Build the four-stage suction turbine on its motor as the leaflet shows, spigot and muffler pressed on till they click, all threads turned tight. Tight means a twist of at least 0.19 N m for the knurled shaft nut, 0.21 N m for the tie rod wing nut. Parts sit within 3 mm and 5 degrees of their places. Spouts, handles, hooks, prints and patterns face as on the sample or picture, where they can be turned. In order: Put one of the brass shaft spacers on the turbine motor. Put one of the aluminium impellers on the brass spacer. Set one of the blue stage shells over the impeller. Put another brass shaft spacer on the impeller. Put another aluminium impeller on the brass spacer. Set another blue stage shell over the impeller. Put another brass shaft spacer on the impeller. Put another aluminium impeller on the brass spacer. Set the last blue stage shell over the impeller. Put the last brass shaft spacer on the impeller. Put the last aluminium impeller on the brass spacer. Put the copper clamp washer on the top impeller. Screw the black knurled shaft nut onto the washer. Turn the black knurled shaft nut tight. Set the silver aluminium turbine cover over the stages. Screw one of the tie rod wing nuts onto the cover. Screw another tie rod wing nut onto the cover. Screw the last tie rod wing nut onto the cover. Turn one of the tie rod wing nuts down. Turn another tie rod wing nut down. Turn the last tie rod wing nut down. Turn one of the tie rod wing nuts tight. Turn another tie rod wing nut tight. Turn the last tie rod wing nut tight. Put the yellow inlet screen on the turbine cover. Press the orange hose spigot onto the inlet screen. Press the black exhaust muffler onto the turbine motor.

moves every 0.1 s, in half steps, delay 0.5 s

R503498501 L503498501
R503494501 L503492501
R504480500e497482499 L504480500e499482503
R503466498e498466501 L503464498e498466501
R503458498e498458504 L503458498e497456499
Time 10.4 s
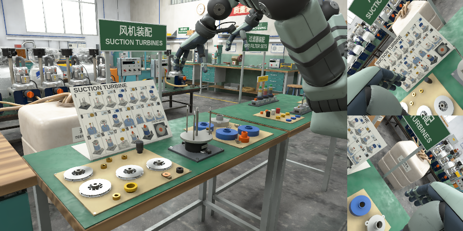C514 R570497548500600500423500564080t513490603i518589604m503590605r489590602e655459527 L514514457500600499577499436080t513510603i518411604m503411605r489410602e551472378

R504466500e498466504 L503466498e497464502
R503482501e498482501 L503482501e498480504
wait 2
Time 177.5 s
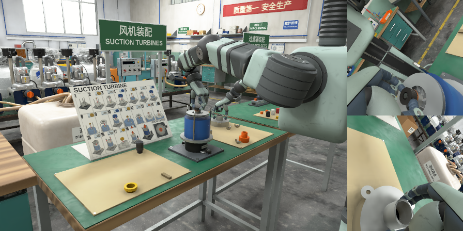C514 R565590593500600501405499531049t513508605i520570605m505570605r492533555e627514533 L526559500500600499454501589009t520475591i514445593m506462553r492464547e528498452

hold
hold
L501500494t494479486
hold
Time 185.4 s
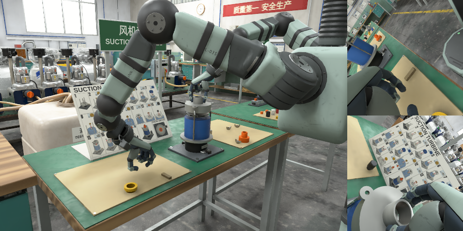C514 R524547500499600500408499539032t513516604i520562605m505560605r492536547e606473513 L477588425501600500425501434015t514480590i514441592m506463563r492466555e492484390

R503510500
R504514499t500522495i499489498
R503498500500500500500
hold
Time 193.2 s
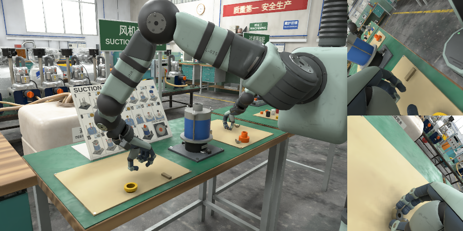C514 R573598571500600501453499588019t513524604i520555605m505556605r492534555e639505533 L477587425501600500425501434015t514480590i514441592m506463563r492466555e492484390

R502500499t501506498i499496498m500498499r500500499
Rt502514495i498493497m499496497r500500497
Rt502517494i498492497
Rt502515495m500496498
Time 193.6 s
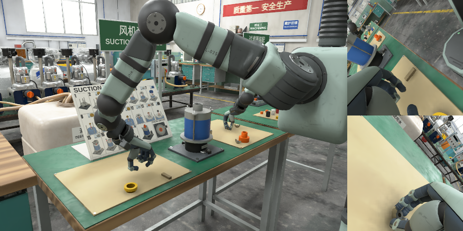C514 R573598571500600501454499589011t513527604i520550606m505552605r492534556e638505533 L477587425501600500425501434015t514480590i514441592m506463563r492466555e492484390

Rt502513496m500495498r500500498
Ri498491497r500500498
R502492499r500500498
R500482497
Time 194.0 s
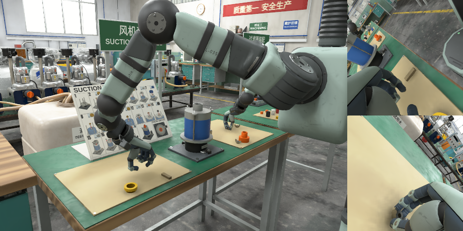C514 R573598571500600501453499588008t513528604i520548605m505549605r492534555e638505533 L477587425501600500425501434015t514480590i514441592m506463563r492466555e492484390

R497470487t503513495r500500498
R488458473
R477446454500498500500t503514495m500494498r500500498
R468436433500496500500t503515495r500501498
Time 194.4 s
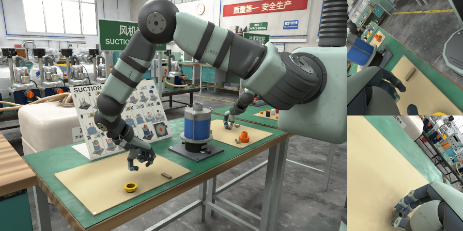C514 R573598571500600501453499588006t512529604i520548605m505549604r492534552e638505533 L477587425501600500425501434015t514480590i514441592m506463563r492466555e492484390

R462432420501494502500i498490496m500494497
R458432415501494502500
R457436414502494499500t503516494m500493497r500501499
R457436414502492499500e452456483
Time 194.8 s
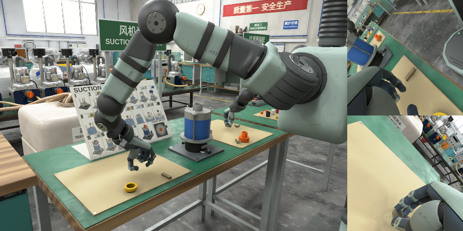C514 R572593568500600501453499588006t512529604i520548605m505549604r492534550e639502533 L477587426501600500425501434015t514480590i514441592m506463563r492466555e492484390

R457436414500490500500r500501499e452458480
R458436415501490502500e450456474
R458436415501492502500e445454468
R458436415501492502500
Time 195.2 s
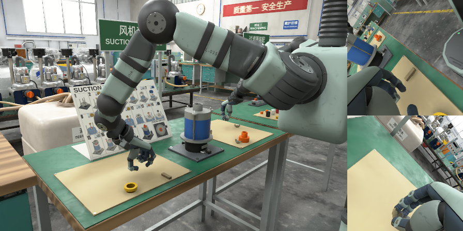C514 R564579553498600501450498587006t512529604i520548605m505549604r492535548e635493531 L477587425501600500425501434015t514480590i514441592m506463563r492466555e492484390

R457436414500492500500
R457440411500492500500e443438438
R457452414
R462466420500496500500
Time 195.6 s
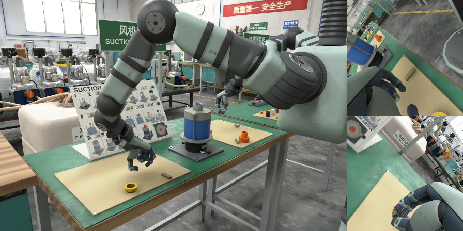C514 R554566535498600502445497583006t512530604i520548605m505549605r492536547e625484526 L477587425501600500425501434015t514480590i514441592m506463563r492466555e492484390

R470484436500498500500
R481498458e463488465
R491504479e478494477
R498502491
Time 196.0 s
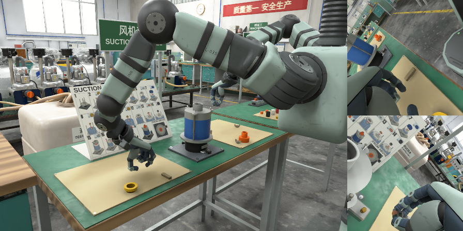C514 R545554517498600502440497580006t512530604i520548605m506549605r492536547e614472517 L477588425501600500425501434015t514480590i514441592m506463563r492466555e492484390

hold
hold
hold
hold
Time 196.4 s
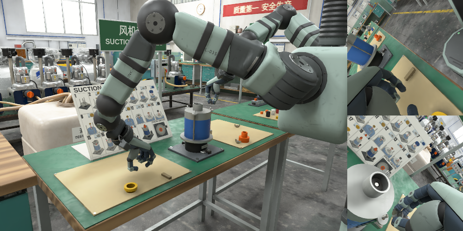C514 R538550503498600503438497579006t512530604i520548605m506549605r492536547e604467506 L477588425501600500425501434015t514480590i514441592m506463563r492466555e492484390

hold
R505500503
hold
hold
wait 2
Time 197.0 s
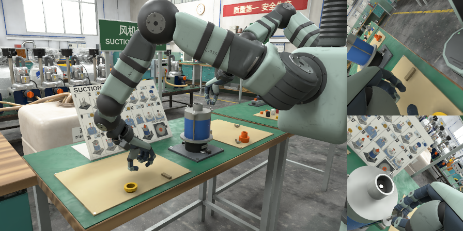C514 R537550502498600502438497579006t512530604i520548605m506549605r492536547e603466505 L477588425501600500425501434015t514480590i514441592m506463563r492466555e492484390

R503502497
R502506496
R502510496
R502510499
R503508500
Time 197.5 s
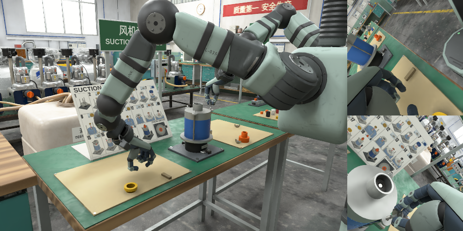C514 R538550503498600502439497579006t512530604i520548605m506549605r492536547e603466505 L477588425501600500425501434015t514480590i514441592m506463563r492466555e492484390

R503508500
R504510499
R504508499
R503504500
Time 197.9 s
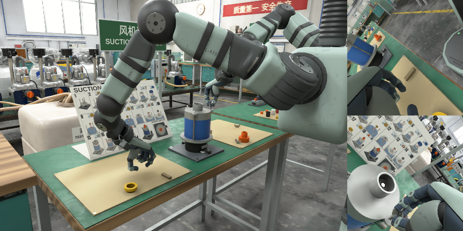C514 R537552502498600502439497579006t512530604i520548605m506549605r492536547e602467505 L477588425501600500425501434015t514480590i514441592m506463563r492466555e492484390

Rt504516494m499492496
hold
hold
Rt503513495i498492497m500494497
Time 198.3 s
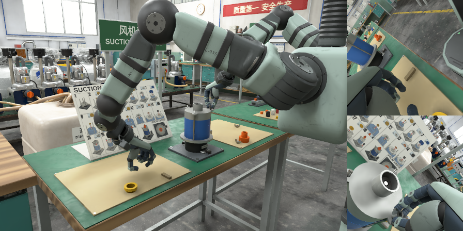C514 R537554502498600502439497579006t512530604i520548605m506549605r492536547e601468505 L477588425501600500425501434015t514480590i514441592m506463563r492466555e492484390

Rt501504499i500497499m500498499
Rt500499500i500501500m500501500
hold
R504488499t500499500i500501500m500501500
R506476501i500501500m500501500
R508464506t500497500i500503500m500503500
R512464511t500495500i499507500m500505500r500499502
R520480527500504500500r500498505
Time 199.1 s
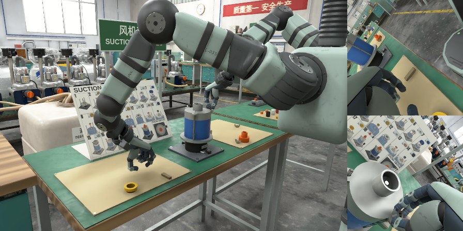C514 R537554502498600502438497579009t512528604i520549606m505550605r492536547e601468505 L477588425501600500425501434015t514480590i514441592m506463563r492466555e492484390

R530504543500506500500r500498506
R540524560500512500500i500501500r500499505
R549536571500520500500r500500504e525528542
R554544580500528500500
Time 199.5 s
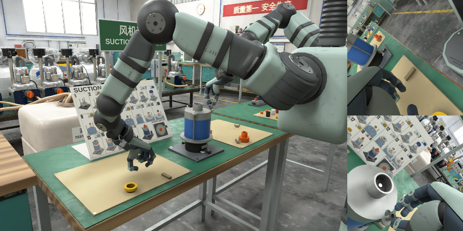C514 R538549503498600502439497579012t512526604i520551606m505552605r492536547e603466505 L477588425501600500425501434015t514480590i514441592m506463563r492466555e492484390

R555548582499534498500r500500502
R554548577497538500500e509524521
R550546573498540501500e502516512
R549542571500540500500
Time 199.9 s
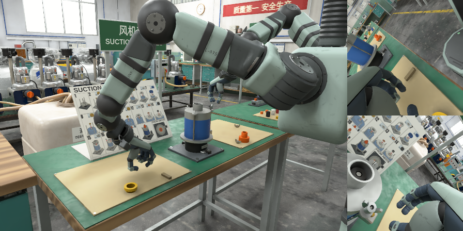C514 R544551513498600503444497583020t512523604i520556606m505556605r492534553e610466509 L477588425501600500425501434015t514480590i514441592m506463563r492466555e492484390

R548540570500540500500
R549542571500538500500
R549544574500538500500
R551546577498538501500
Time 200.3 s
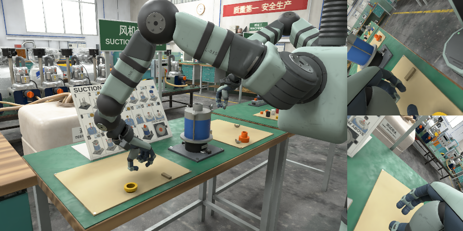C514 R555561530499600501466498594020t512523604i520556606m505556605r492534555e613472516 L477588425501600500425501434015t514480590i514441592m506463563r492466555e492484390

R552548579498538501500
R555548579500534500500
R554548577500528500500e513550525
R549542571500520500500
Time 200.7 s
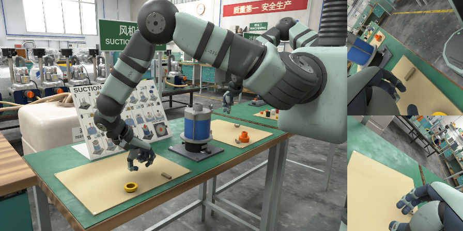C514 R564570545500600501493499600020t512523604i520556606m505556605r492534555e614477520 L477588425501600500425501434015t514480590i514441592m506463563r492466555e492484390

R541536562500512500500
R531526544500506500500
R520516527
R510506512
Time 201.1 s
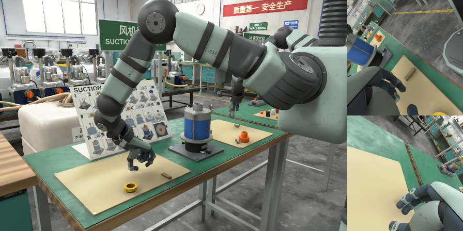C514 R575580561500600500519500598020t512523604i520556606m505556605r492534555e615485524 L477588425501600500425501434015t514480590i514441592m506463563r492466555e492484390

hold
R502500499
hold
hold
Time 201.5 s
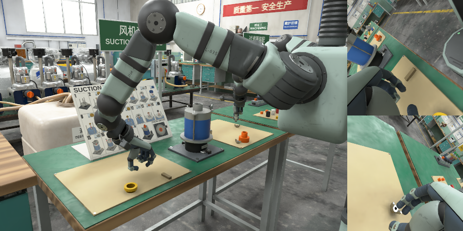C514 R582587573500600500527500596020t512523604i520556606m505556605r492534555e619492528 L477587426501600500425501434015t514480590i514441592m506463563r492466555e492484390

hold
hold
R502498496
hold
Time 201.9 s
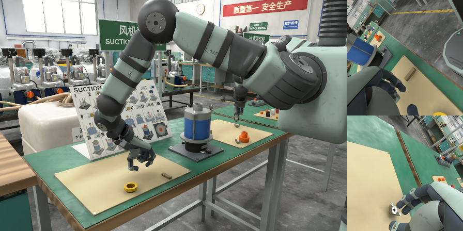C514 R583588574500600500527500596020t512523604i520556606m505556605r492534555e619493529 L477587425501600500425501434015t514480590i514441592m506463563r492466555e492484390

hold
R502498499
hold
R503500503i500501500m500501501
R506504508
R514514517500502500500t501499500m500501500
R519524529
R520532530501502502500
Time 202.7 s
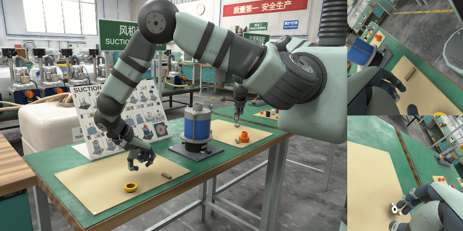C514 R583588574500600500527500596020t512523604i520556606m505556605r492534555e619493529 L477587425501600500425501434015t514480590i514441592m506463563r492466555e492484390

R516536523501502502500
R510534512500502500500
R504524505
R502514499
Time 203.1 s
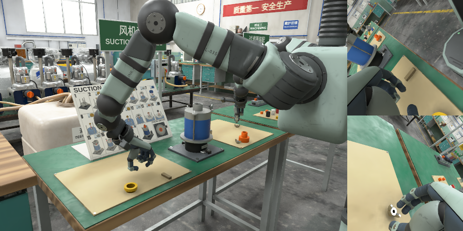C514 R584590576500600500528500596022t512522604i520557606m505557605r492534555e619494529 L477587425501600500425501434015t514480590i514441592m506463563r492466555e492484390

hold
hold
hold
Rt500503500i500496499m500497500
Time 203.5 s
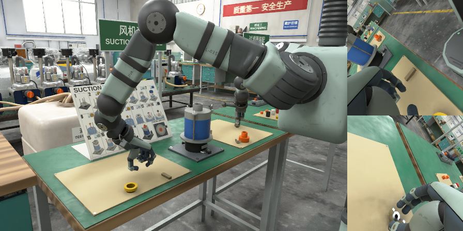C514 R587597581500600500529500596022t513522604i520557606m505557605r492534555e619500530 L477587426501600500425501434015t514480590i514441592m506463563r492466555e492484390

Rt500504500i500494499m500496500
Ri500495500m500496500
Rt500503500i500496500m500495500
Rt500503500i500496500m500495500
R503500500t500503500i500495500
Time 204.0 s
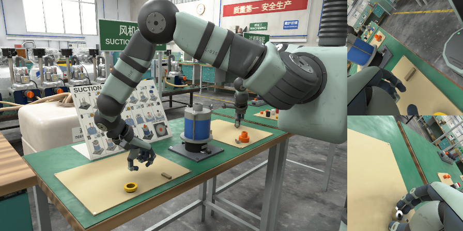C514 R586598581500600500529500596022t513522604i520557606m505557605r492534555e618501530 L477587425501600500425501434015t514480590i514441592m506463563r492466555e492484390

Rt500503500m500496500
Rt500503499i500499499m500499499
Rt501511496i499496498m500496497r500500498
Rt502519493i498493497m500493496
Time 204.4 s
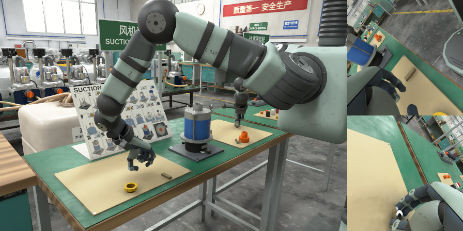C514 R586598581500600500529500596013t513526604i520551605m505552605r492534555e618501530 L477587425501600500425501434015t514480590i514441592m506463563r492466555e492484390

Rt502519493i498492497m500492496r500500497
R502496499i498491496m500491496
R502488499r500500498
R499478496m499490496r500500498
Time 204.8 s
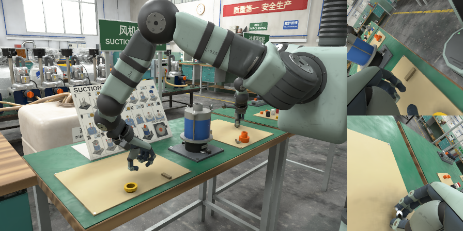C514 R587598581500600500529500596009t513527604i520549605m505549605r492534555e618501530 L477587425501600500425501434015t514480590i514441592m506463563r492466555e492484390

R489466483500498500500r500500498
R473456471501496502500
R456450453501488502500i499492497r500500498
R444446442500482500500
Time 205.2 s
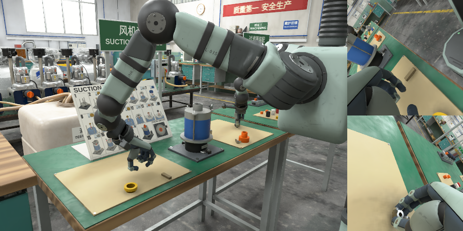C514 R587598581500600500529500596006t513529604i519548605m506549605r492534552e618501530 L477587425501600500425501434015t514480590i514441592m506463563r492466555e492484390

R436446436500474500500
R434448433500466500500r500501498
R439452436502462499500e489466483
R443454441500462500500e494472487
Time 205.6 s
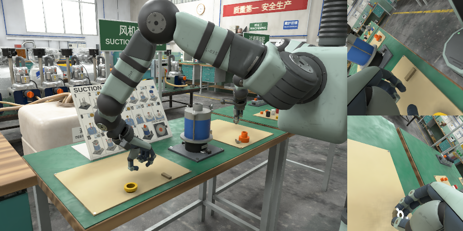C514 R582591577499600501527500596006t512529604i519548604m505548605r492534550e618497529 L477587426501600500425501434015t514480590i514441592m506463563r492466555e492484390

R448458447500462500500
R451462450500460500500t503517493r500501499
R452464452501460502500
R455462452501462502500
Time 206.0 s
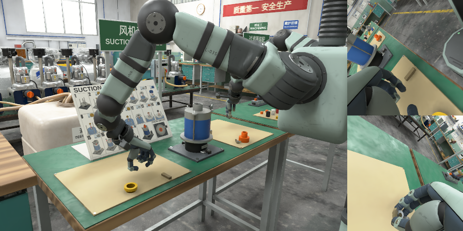C514 R569580564499600501506499600006t512529604i520548604m505548605r492534548e615487525 L477588425501600500425501434015t514480590i514441592m506463563r492466555e492484390

R455462452501462502500
R455464452500460500500
R453464453500460500500
R452462452500460500500
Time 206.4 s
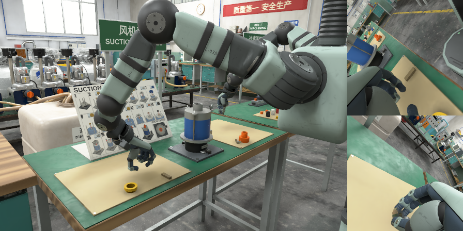C514 R558572553500600502478498598006t513530603i520548604m505548605r492535547e615481522 L477587425501600500425501434015t514480590i514441592m506463563r492466555e492484390

R451460450501462502500
R450460446500462503500
R444458442500462503500e487490487
R439458439500462500500e479492484
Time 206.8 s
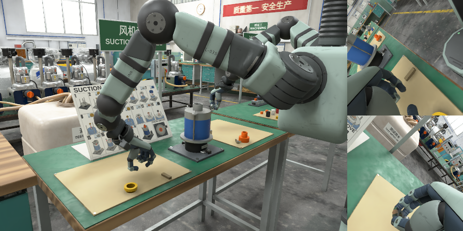C514 R548564543499600502452498588006t513530603i520548605m505548605r492536547e615476519 L477588425501600500425501434015t514480590i514441592m506463563r492466555e492484390

R434464433500466500500e465494477
R430470428501470502500e454496473
R434482433501478502500
R444494442498486501500
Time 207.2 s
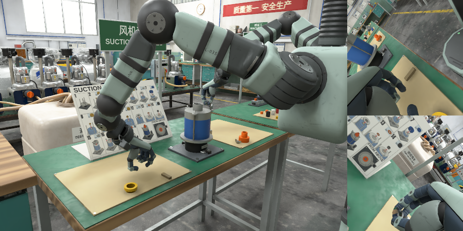C514 R536556532497600502430497571006t513530603i520548605m505548605r492536547e614471516 L477588425501600500425501434015t514480590i514441592m506463563r492466555e492484390

R463504458498494501500
R478504474
R491502489
R500500497
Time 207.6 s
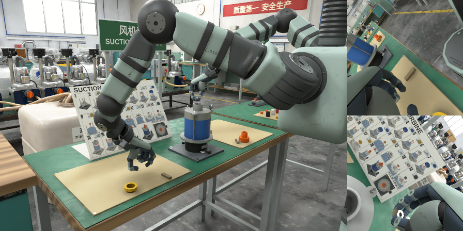C514 R522549518497600502415496552006t513530603i520548605m505548605r492536547e608470512 L477587425501600500425501434015t514480590i514441592m506463563r492466555e492484390

hold
hold
hold
hold
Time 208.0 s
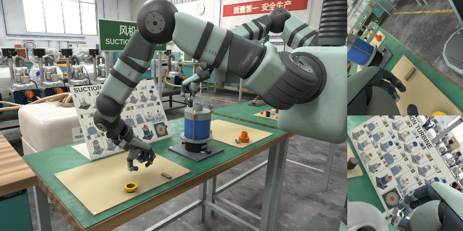C514 R514550510496600502413496549006t513530603i520548605m505548605r492536547e600470507 L477588425501600500425501434015t514480590i514441592m506463563r492466555e492484390

hold
R504498502
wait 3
R504500499
R503506497
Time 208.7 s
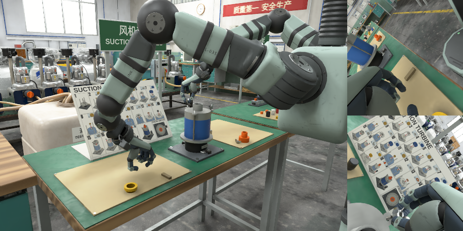C514 R514550510496600502413496549006t513530603i520548605m505548605r492536547e599470507 L477588425501600500425501434015t514480590i514441592m506463563r492466555e492483390

R505508496
R503510497
R504510499i498491497m499490495
R503510500
R504508499
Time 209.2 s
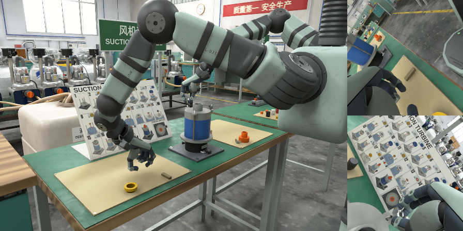C514 R514550510496600502413496549006t513530603i520548605m505548605r492536547e600470507 L477588425501600500425501434015t514480590i514441592m506463563r492466555e492484390

R504508499
R504508499
hold
Ri497488496m501489495
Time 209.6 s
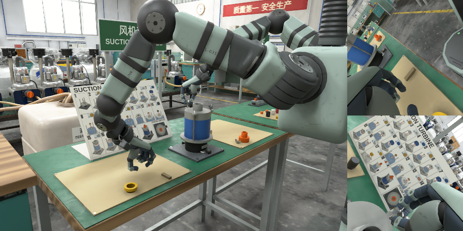C514 R514552509496600502413496549006t513530603i520548605m505548605r492536547e599471507 L477588425501600500425501434015t514480590i514441592m506463563r492466555e492484390

hold
hold
Rt500509497i499494497m500495497
Rt499500500i501500500m499500500
